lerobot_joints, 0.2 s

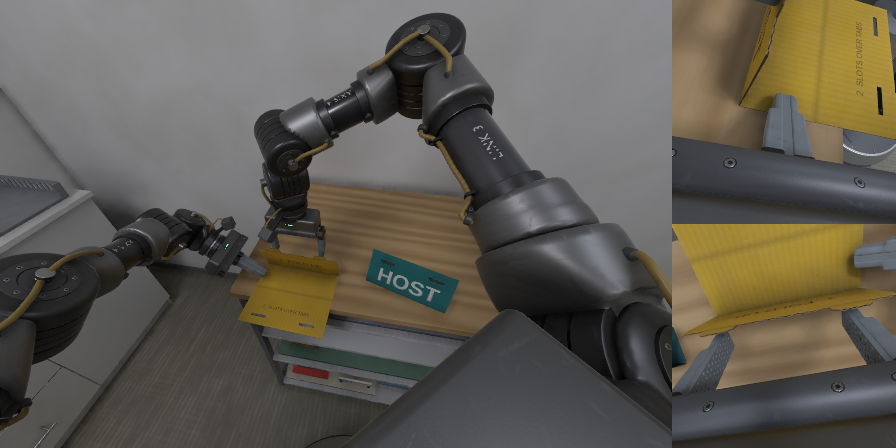R joints 116 20 -123 106 -63 16 36, 516 -183 90, 3 -2 -100, 68 73 0, 106. L joints 86 -9 -132 36 -12 78 53, 563 -88 16, -54 -59 -60, -73 68 -1, 0. Torso joints 636. Base. Head -32 42. Camera 118 -44 539, 64 -39 -66, -53 -85 0
{"right_j1.pos": 116.5, "right_j2.pos": 20.5, "right_j3.pos": -122.8, "right_j4.pos": 106.5, "right_j5.pos": -62.6, "right_j6.pos": 15.8, "right_j7.pos": 36.0, "right_grip.pos": 96, "left_j1.pos": 85.7, "left_j2.pos": -8.9, "left_j3.pos": -131.5, "left_j4.pos": 35.5, "left_j5.pos": -12.0, "left_j6.pos": 77.7, "left_j7.pos": 53.4, "left_grip.pos": 0, "t1.pos": 635.6, "forward.pos": 0.0, "left.pos": 0.0, "turn_left.pos": 0.0, "pan.pos": -31.9, "tilt.pos": 41.7}

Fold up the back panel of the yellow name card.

{"right_j1.pos": 116.3, "right_j2.pos": 20.4, "right_j3.pos": -123.0, "right_j4.pos": 105.6, "right_j5.pos": -62.6, "right_j6.pos": 16.2, "right_j7.pos": 35.4, "right_grip.pos": 96, "left_j1.pos": 84.7, "left_j2.pos": -9.8, "left_j3.pos": -132.7, "left_j4.pos": 34.0, "left_j5.pos": -12.1, "left_j6.pos": 77.7, "left_j7.pos": 53.4, "left_grip.pos": 0, "t1.pos": 634.7, "forward.pos": -0.2, "left.pos": 0.0, "turn_left.pos": 0.0, "pan.pos": -31.8, "tilt.pos": 41.7}
